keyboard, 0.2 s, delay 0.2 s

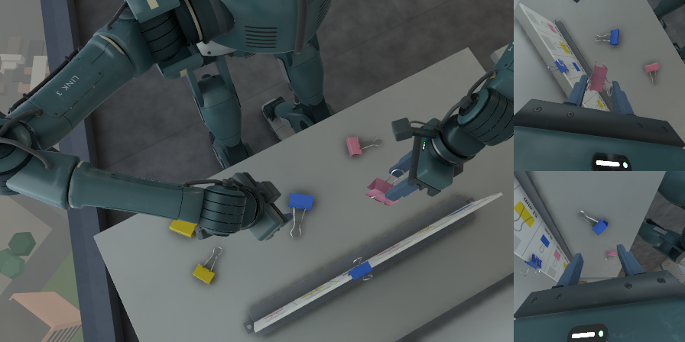R 38 823 143, 40 90 20, -62 10 78, 62. L 246 762 170, -34 91 -23, 31 34 89, 42. Base. Camera 1003, 1 97 24, 100 -1 0

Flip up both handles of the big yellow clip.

R> a41 f26 s31 k5 q4 j6 x3 L> d10 f8 s33 i5 q16 l5 x9
